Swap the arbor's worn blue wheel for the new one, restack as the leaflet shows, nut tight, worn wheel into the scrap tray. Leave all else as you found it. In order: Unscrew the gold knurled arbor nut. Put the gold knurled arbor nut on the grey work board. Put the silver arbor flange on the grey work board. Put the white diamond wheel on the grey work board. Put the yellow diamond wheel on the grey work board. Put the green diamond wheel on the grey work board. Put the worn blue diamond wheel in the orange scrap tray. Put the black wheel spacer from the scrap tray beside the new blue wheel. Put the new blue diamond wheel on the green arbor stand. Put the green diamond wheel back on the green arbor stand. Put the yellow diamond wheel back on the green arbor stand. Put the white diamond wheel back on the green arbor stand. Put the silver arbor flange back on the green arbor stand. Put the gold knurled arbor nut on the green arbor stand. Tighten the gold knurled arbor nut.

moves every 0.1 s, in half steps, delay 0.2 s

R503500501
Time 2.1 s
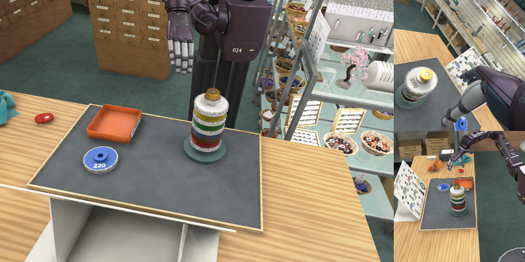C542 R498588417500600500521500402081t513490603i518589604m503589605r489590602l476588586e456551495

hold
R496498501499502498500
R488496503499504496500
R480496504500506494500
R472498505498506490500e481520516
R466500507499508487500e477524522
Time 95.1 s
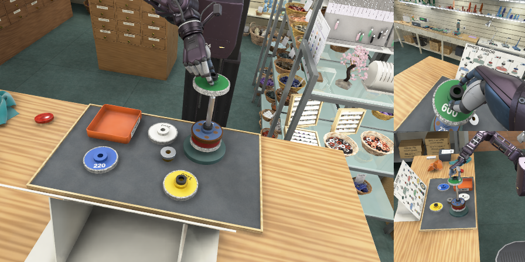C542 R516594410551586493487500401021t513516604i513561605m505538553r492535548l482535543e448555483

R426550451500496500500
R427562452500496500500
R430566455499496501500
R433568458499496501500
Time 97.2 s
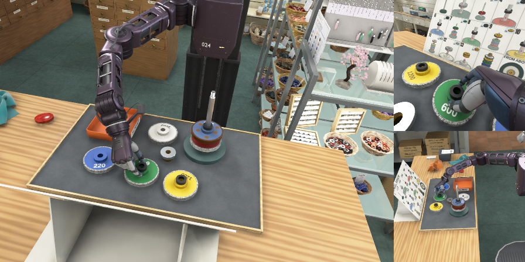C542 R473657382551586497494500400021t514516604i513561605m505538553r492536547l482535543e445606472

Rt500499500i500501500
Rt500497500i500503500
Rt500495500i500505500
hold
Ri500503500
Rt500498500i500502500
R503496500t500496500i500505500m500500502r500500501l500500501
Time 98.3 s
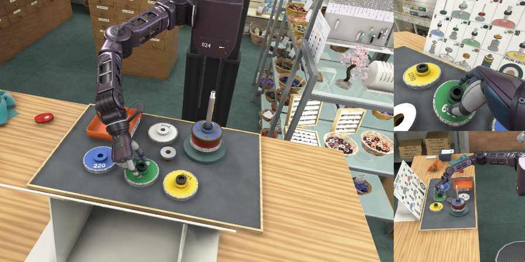C542 R474654383551586497494500400034t513508604i513571605m505537557r492535549l482534545e443603472

R551458551500502500500m500499504r500500503l501499503
R567456566500504500500i500499500m500499503r500500502l501499502e476414521
R575456575500504500500e486402523
R578456578501504499500r500500502l500500501e489426523
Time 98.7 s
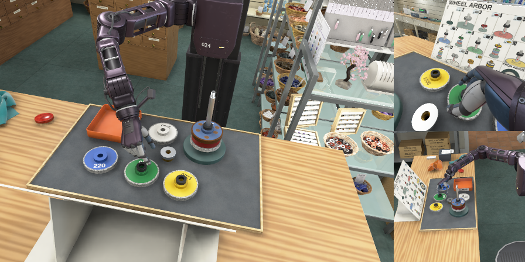C542 R483646392551586496493499400033t513508604i512570605m505537561r492534554l483532549e437590477

R580456576501504499500e488458522
R580458571501506499500r500500501
R586464557500506500500
R591470544500504500500
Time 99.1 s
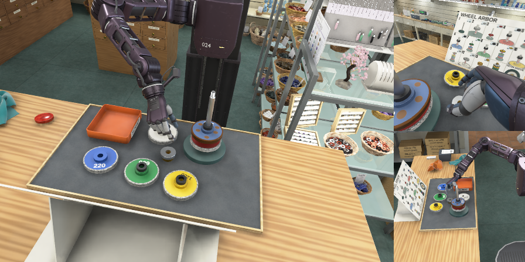C542 R497638406551586494490500401032t513508604i512570605m505536562r492534555l482532549e436580480

R581482524
R559492509501502499500
R531498502
hold
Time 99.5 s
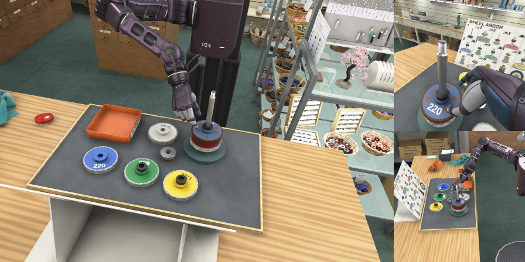C542 R513633413551586493487500401032t513508604i512570605m505536562r492534555l482532550e439579477

hold
hold
hold
hold
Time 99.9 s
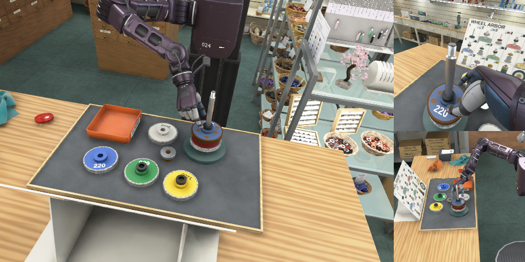C542 R515633413552585493486500401032t513508604i512570605m505536562r492534555l482532550e441579476

hold
R513508499
R523518498t500501500i500499500
R524524497t501507500i501494500e519510483
R520524498t500501500i500499500
R511524501t500509499i501492499m500500499r500500499
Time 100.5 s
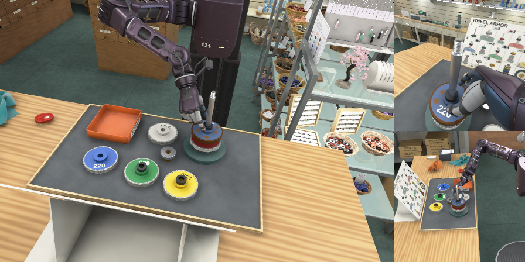C542 R519636412552585493486500401030t513510604i512568605m505536562r492534555l482532550e444581473

R506520503t500499500i500502500m500500501r500499500
R503510503
Rm500500501r500500501
R503502500t499497500
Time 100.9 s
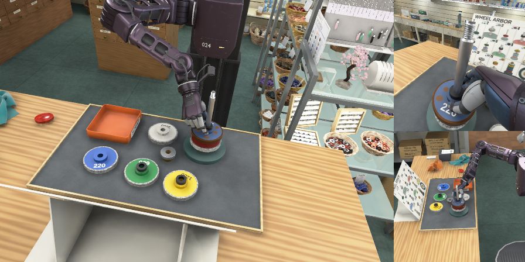C542 R520640412552585493486500401025t513513604i513566605m505536563r492533555l482532550e445583472

Rt499504500i500496500
Rt499505500
Ri499495500
Rt499504500i499495500
Rt499499500i500495500
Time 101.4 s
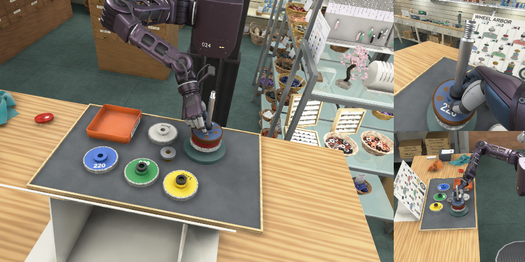C542 R520640412552585493486500401023t514514604i513564605m505536563r492534556l482532550e445583472

Rt499500500i500499500
Rt500508499i501492499m500500499r500500499
Rt500516497i501485497m500500497r500500497l500500498
Rt501521495i502481495
R501498501m500500497l501500498
R501490501t501521495i503480494m500500497r500500498l501501498
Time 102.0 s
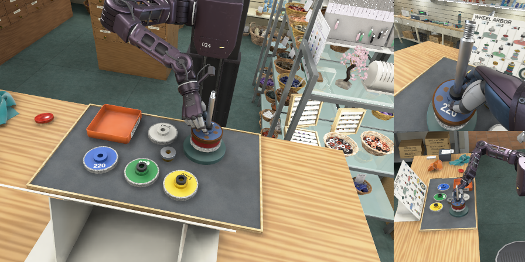C542 R520640412552585493486500401021t514515604i513562606m505536562r492534555l482532549e445583472

R501468501t501517497i502483496r500500498
R503444500t501516497i501485497m500500497r500500498l500500498
R503422503t502518496i502484496r500500498l500500498
R501408501t502520495i502482495m500500497r500500498e505436517
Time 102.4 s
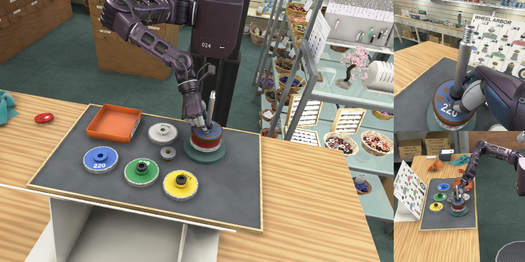C542 R520637412552585493486500401020t513516604i513561605m505536558r492534552l483533546e445582472

R501402501t502521495i502480495r500500498l500501498
R503402500m500500498r500501498
R501404501m500501498
R501404501
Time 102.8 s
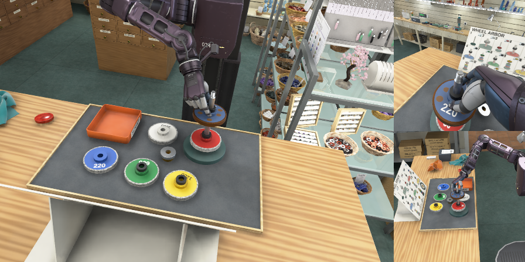C542 R520620412552585493486500401020t513516604i512561605m505536555r492534550l482533544e445570476

R497412503e506458522
R487424506r499501499l500501499
R460450515500496503500
R428476522499494501500
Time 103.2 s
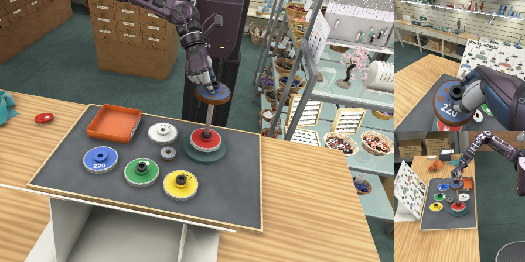C542 R519601412552585493486500401021t513516605i512561606m505537553r492535548l482534543e446561480

R409512525500492500500
R405538526500490500500
R412556525500488500500e435554550
R415564525500490500500e444554551
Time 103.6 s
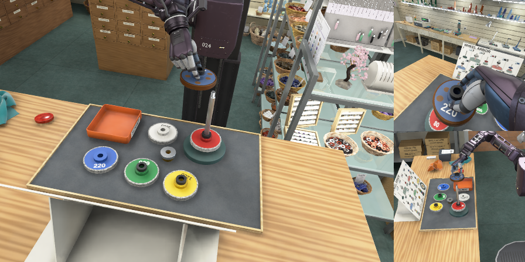C542 R506595416551586495490500401021t513516605i512561606m505537553r491535547l482535543e436563488

R415568525501490501500e449554554
R415566525501490501500e456554553
R414566524500492500500e462552553
R414564524500492500500
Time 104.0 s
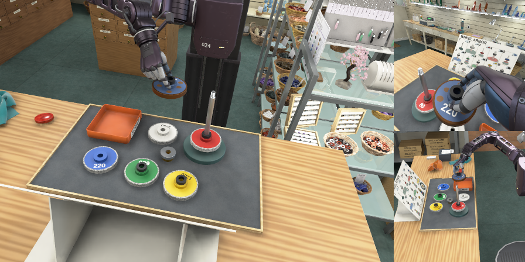C542 R485610422551586499499500400021t513516605i512561606m505537553r491535547l482535543e422577501

R415564525501490501500
R414566524501490501500
R414566524500490500500
R417564524499490501500
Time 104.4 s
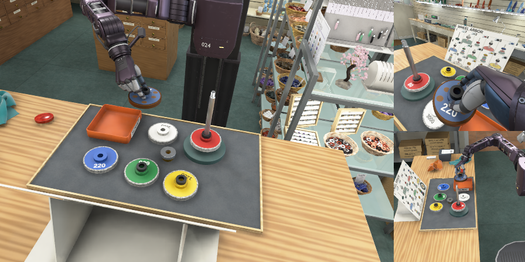C542 R466624426552586503505500400021t513516605i512561606m505537553r491535547l482535543e416587512

R428564522499492501500
R442558517501494501500
R467552511501496501500
R486544505
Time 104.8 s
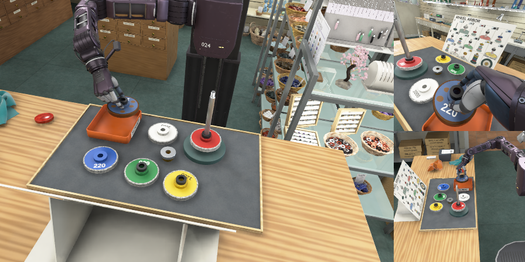C542 R449638431552585506511500401021t513516605i512561606m505537553r491535547l482535543e414594517

R499526501
hold
hold
hold
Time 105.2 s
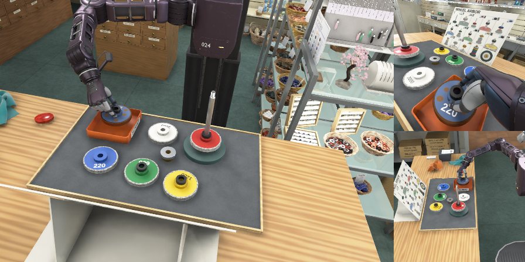C542 R446646432551586507512500401021t513516605i512561606m505537553r491535547l482535543e414596517

R501498501
hold
hold
hold
hold
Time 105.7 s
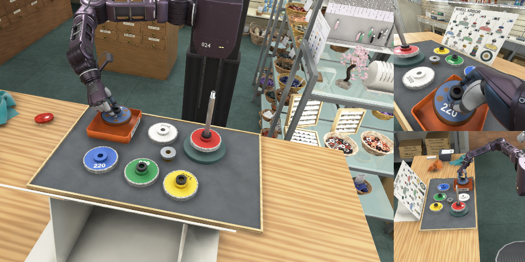C542 R446646432551586507512500401021t513516605i512561606m505537553r491535547l482535543e414596517

hold
R504496502
hold
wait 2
R501514501
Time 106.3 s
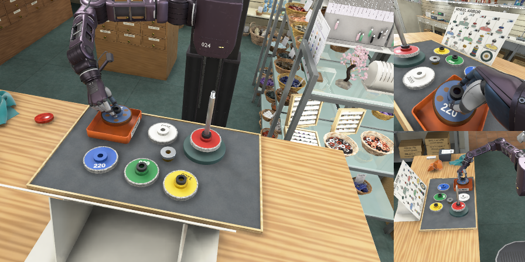C542 R446646432551586507512500401021t513516605i512561606m505537553r491535547l482535543e414596517

R500530503
R501540501e500504492
R501538501
R503530500
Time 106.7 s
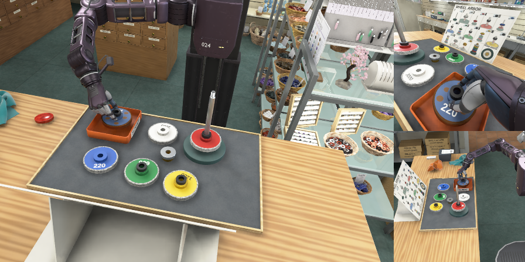C542 R446650432551586507512500401021t513516605i512561606m505537553r491535547l482535543e414597516

R501520501t501521495i504480494r500501499
R501508501
hold
hold
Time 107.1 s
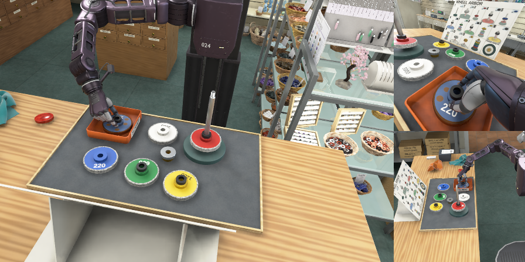C542 R446656432551586506512500401021t513516605i513561606m505537553r491536547l482535543e414598515

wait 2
R504500502t500510498i500490498
Rt500499500i500499500
Rt500498500i500502500
Rt500496500i501504500
Rt500495500i500505500m500499502r500500501l500499501
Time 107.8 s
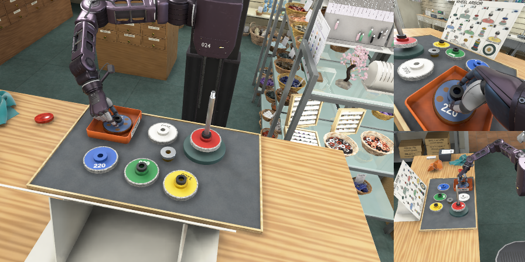C542 R446656432551586507512500401022t513515605i513562606m505537553r492536547l482535542e414598515

Rm500500505r500497503l500498504
Rm500499506r500498505l500499503
Rm500499506r500499503
R501494501i499500500m500500505r500500502l501500504
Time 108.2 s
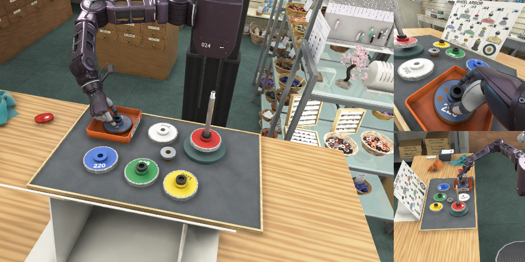C542 R446656432551586507512500401029t513511605i513567606m505537556r492534549l482533545e415598515

R500484500r500501503
R500482500t499505500i499495500r500500504l500499504
Rt500505500
R501496501t500505500i500494500l500500501
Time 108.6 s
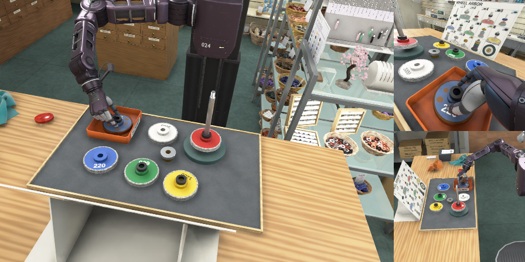C542 R446655432551586507512500401030t513510605i512567606m505537562r492534553l482533549e414598515

Rt500504500i500493500
Rt500504500i500493500
Rt500504500i500493500
Rt500505500i501493500
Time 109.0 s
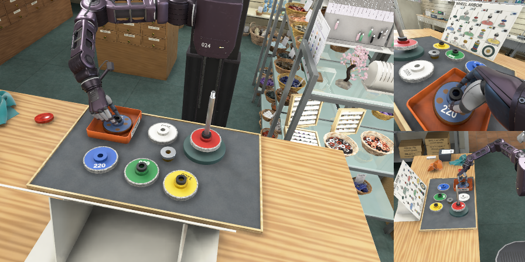C542 R445654432551586507512500401020t513516605i512559606m505537562r492534555l482533550e414598515

Rt500505500i500497499
Rt500504499i501493498
Rt500508498i501489497m500500498r500500499l500500498
Rt501512497i502484496m500500497r500500497
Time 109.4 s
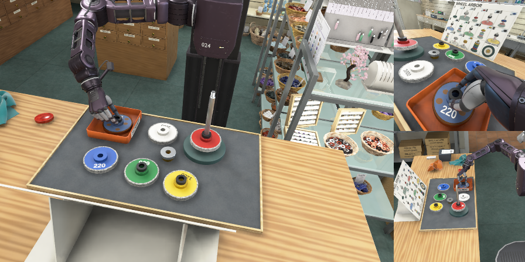C542 R445654432551586507512500401016t513519605i512557606m505537562r492534555l482533550e414598515

Ri502486496l501500498
R503496500m500500497l501501498
R503490500r500500498
R503476497m500500497r500500498l500500498
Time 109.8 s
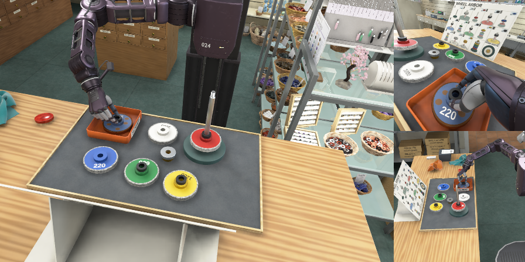C542 R445654432551586507512500401015t513518605i512554606m505537559r492534552l482533548e414598515

R502460490
R499460484500504500500m500500497r500500498l500500498
R499476484500514500500
R500490476500524500500
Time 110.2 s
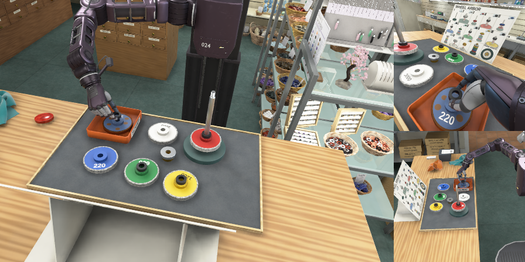C542 R445648431551586506512500401015t513518605i513554606m506537556r492534551l482533546e414596515

R498498464500532500500i502488496m500501498r500501498l500501498
R498500453500536500500
R497500449499538501500
R497498446499540501500e512476468
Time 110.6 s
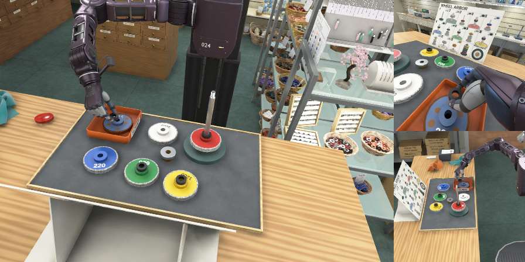C542 R444647423552586496490501400015t513518605i513554605m506538553r492535548l482535544e415594512

R497498449500538500500r499501499e515472463
R497498449500538500500e518476457
R497500449499538501500e518490460
R498500448499540501500e519500459
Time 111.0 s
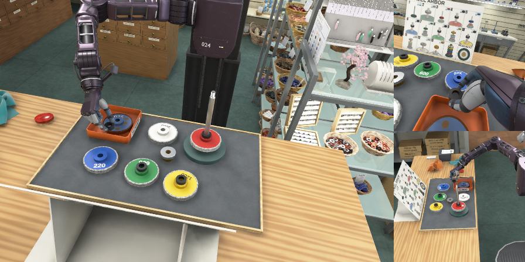C542 R443647411548586482464501407015t513518605i513554605m506538553r491536547l482535543e418589504

R498498448500540500500
R497498449500540500500
R498500456499538501500
R498504464499534501500
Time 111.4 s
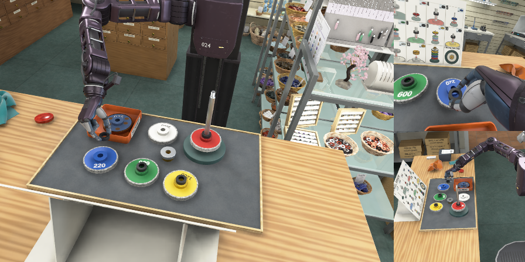C542 R442647401543586471442501418015t513518605i513554605m506538553r491536547l482535543e422589497

R499508472499524501500
R501518480500514500500
R502530487
R500530494
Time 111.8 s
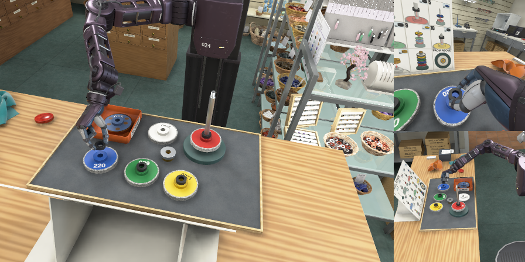C542 R441648393535586462427500432015t513518605i513554605m506538553r491536547l482535543e426591490

R501516499
hold
hold
hold
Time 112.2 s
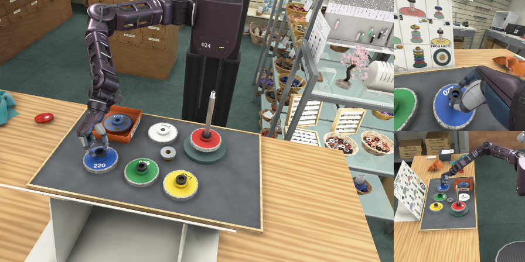C542 R441653392535586462426500433015t513518605i513554605m506538553r491536547l482535543e428594487

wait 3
R500502503
R498508504
R498510504
R500508503t501510498i501491498
Rt500503499i500497499
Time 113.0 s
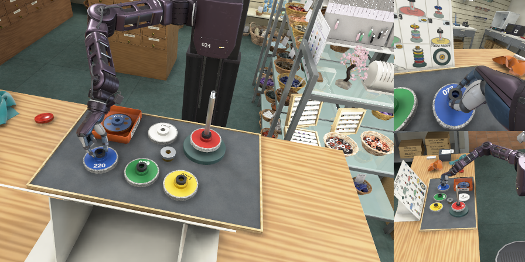C542 R441654392535586462426500433015t513518605i513554605m506538553r491536547l482535543e428595487

Rt500499500i500501500
Rt500497500i500503500
Rt500496500i500505500
Rt500488500i500517500m500499504r500500503l500500501
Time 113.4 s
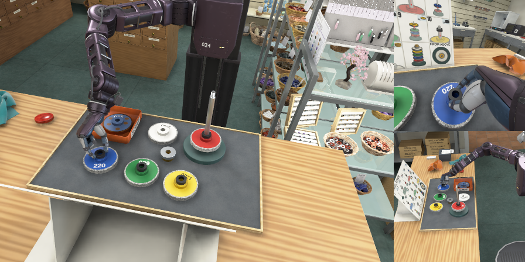C542 R441655392535586462426500433017t513517604i513555605m506538553r491536547l482535543e428595487

R503498500t500492500i500513500m500500505r500499503l500498504
Rt500496500m500500505r500498506l500499504
Rt500501500m500500505r500500503l500499502
Rr500500503l501500501
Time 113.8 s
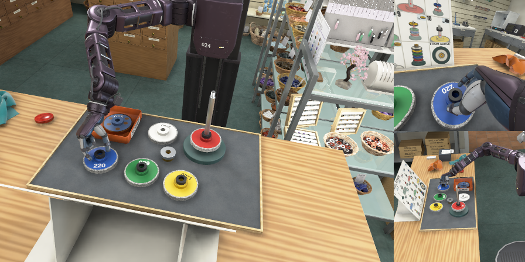C542 R441655392535586462426500433033t512508605i512568606m506537556r491535549l482534544e428595487

Rm500499503l501500501
R506504503r500500502
R507508505l500500501
R507506505l500500501
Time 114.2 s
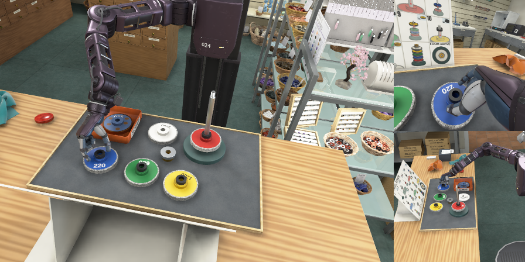C542 R441655392535586462426500433033t512509605i512570605m506537561r491534553l482533547e428595487

Rm500500501r500500501l500500501
Rl500500501
Rr500499501
hold
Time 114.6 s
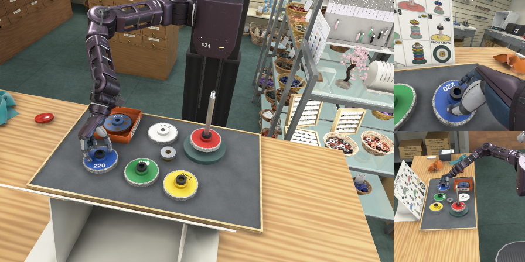C542 R441657392535586462426500433032t512509605i512570605m506536563r491535555l482533549e428596487

Rl501500501
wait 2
R501504501t500502500i500498500
R501508501t501508499i501492499m500500498r500500499l500500499
R503506503t500504500i500495500m499500500r501500500l500499500
Rt500504500i500495500
R501502501t499504500i500496500m500500501l500500501
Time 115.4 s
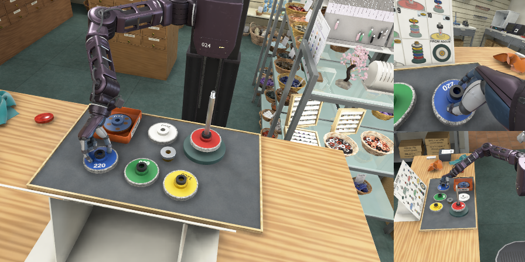C542 R441658393535586462426500433027t513512604i513566605m506536562r491534555l482533549e428597487

Ri500495500
Rt499501500r499500500
Rt499506499i500494499m500500499l500500499
Rt500514497i501487497m500500497r500500498l500500498
Rt501521495i502481495l501500498
Rm500500497r500500497l501500498
Ri502481495m500500497l501500498
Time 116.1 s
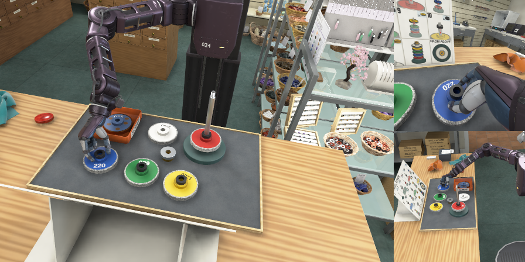C542 R441658393535585462426500433022t514515604i513562605m505536560r492534554l482533548e428597487

R503496500r500500498e502492496
R503488500m500500497r500500498l500500498e500486500
R507466502t500517497i502484497r500500498l500500498e499480501
R512446505t501518496i502482496m500500497r500500498
R528436510500494500500t502519496i502481495r500500498l500500498
